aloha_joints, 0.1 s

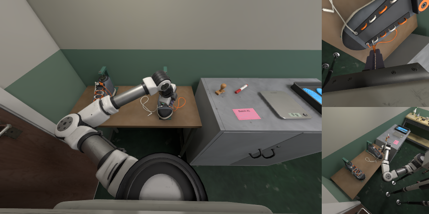R joints -64 82 81 130 99 79 -127, 677 -58 127, 31 -28 -91, 82 -40 40, 5. Torso joints 616. Base. Camera 246 1 602, 63 1 -77, 1 -100 0
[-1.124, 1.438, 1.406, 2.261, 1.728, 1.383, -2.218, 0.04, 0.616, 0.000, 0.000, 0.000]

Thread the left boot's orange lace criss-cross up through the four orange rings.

[-1.175, 1.400, 1.413, 2.285, 1.775, 1.355, -2.335, 0.00, 0.616, 0.000, 0.000, 0.000]
